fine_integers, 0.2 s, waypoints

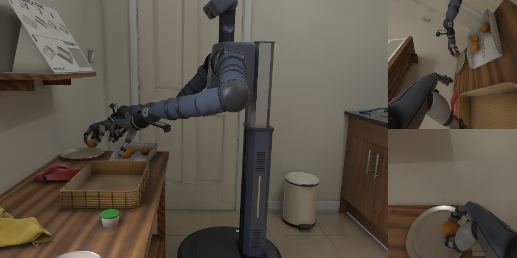R 687 -78 58, 24 59 -77, 95 -29 7, 35, tips 15 22 124, 23 70 125, 6 73 125, -10 40 60, -21 40 55. L 500 277 129, 56 4 -82, -42 88 -25, 96, tips 15 12 123, 24 -105 124, 6 -106 126, -10 -40 67, -21 -39 60. Base. Camera 279 1444 430, -6 -98 -20, -100 6 1
68669,-7797,5834,-21285,-16120,-8175,3455,1508,2192,12406,2329,6976,12494,605,7318,12516,-961,4009,6005,-2113,3953,5451,50018,27731,12944,-6472,24637,-1511,9600,1514,1241,12288,2404,-10541,12434,646,-10642,12578,-972,-3989,6658,-2086,-3909,5997,0,0,0

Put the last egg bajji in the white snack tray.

68477,-8287,9718,-21266,-16139,-8151,1995,1614,3514,12109,2254,6306,12333,653,6692,12386,-961,4109,5705,-2113,4053,5251,50009,27738,12968,-6471,24633,-1508,9600,1506,1256,12329,2359,-10556,12428,643,-10660,12575,-972,-4017,6647,-2151,-3866,6074,0,-2,0
